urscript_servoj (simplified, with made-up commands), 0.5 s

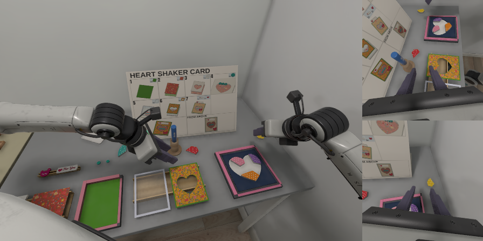R joints 48 25 -46 94 -146 77 28, 627 -114 110, 58 19 -79, 30 -95 0, 50. L joints 66 70 -84 132 -121 54 27, 419 182 96, 39 -34 -85, -66 -75 0, 45. Torso joints 381. Base. Head 22 44. Camera 146 31 554, 67 27 -69, 37 -93 0
right: servoj([0.8335, 0.4420, -0.8115, 1.6486, -2.5508, 1.3458, 0.4967])
right: rq_move(155)
left: servoj([1.1588, 1.2244, -1.4699, 2.3103, -2.1075, 0.9500, 0.4682])
left: rq_move(166)
set_torso([0.381])
set_base([0.000, 0.000, 0.0000])
set_head([0.3816, 0.7666])

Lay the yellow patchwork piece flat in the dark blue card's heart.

right: servoj([0.9816, 0.2639, -0.9896, 1.2309, -2.6952, 1.2761, 0.8364])
left: servoj([1.0656, 1.5860, -1.4977, 2.3880, -2.2524, 0.8190, 0.6968])
set_base([0.000, 0.000, 0.0001])
